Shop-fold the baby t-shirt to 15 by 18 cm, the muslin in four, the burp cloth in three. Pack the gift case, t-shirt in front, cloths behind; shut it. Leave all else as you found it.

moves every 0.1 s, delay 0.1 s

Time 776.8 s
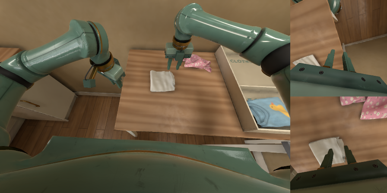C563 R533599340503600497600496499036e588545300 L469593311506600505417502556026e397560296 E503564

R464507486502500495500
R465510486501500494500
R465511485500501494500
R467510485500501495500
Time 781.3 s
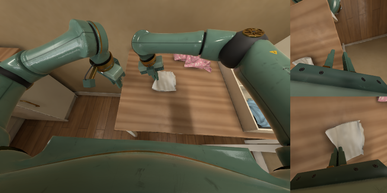C563 R516608332535594498594465498003e563544305 L468593311506600505417502556026e398560296 E503564

R511473503502500494500
R512472504502501494500
R512471504502501495500
R512471504502500495500
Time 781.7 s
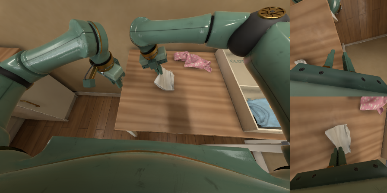C563 R521595333543590501590457496003e563532306 L468593311506600505417502556026e397560296 E503564

R513471504502500495500
R514473505502500496500
R514475505503500497500
R514476506503500498500
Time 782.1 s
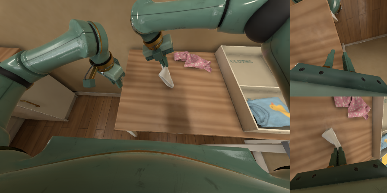C563 R526584335548588504588453494003e565522305 L468593311506600505417502556026e398560296 E503564

R514476506503500498500
R514475507503500498500
R514475506503500498500
R514475506503500499500
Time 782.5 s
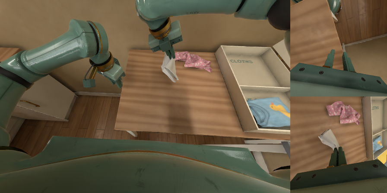C563 R532574338550586508587451492003e569515303 L468593311506600505417502556026e397560296 E503564

R513478506503500499500
R508485504
hold
R500499499
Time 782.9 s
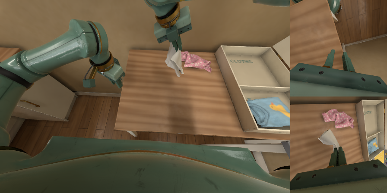C563 R535568340550586510586451491003e572511302 L468593311506600505417502556026e397560296 E503564

R500500499
hold
hold
hold
